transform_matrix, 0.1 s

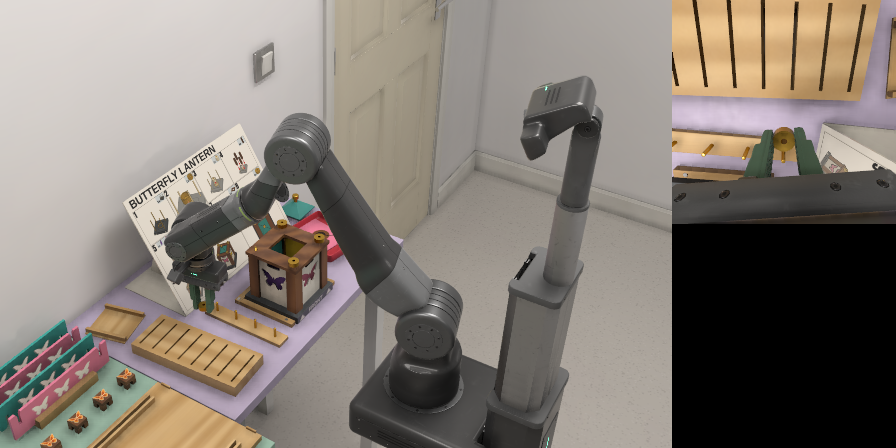R 574 77 66, 0 0 -100, 98 17 0, 22. Base. Camera -444 1200 1378, 42 -69 -59, -85 -52 1
matrix: -0.174 0.985 0.002 0.574 0.985 0.174 0.000 0.077 0.000 0.002 -1.000 0.066; gripper: 0.022
base: 0.000 0.000 0.000

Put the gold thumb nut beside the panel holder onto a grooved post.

matrix: -0.439 0.899 0.001 0.566 0.899 0.439 0.000 0.056 0.000 0.001 -1.000 0.118; gripper: 0.000
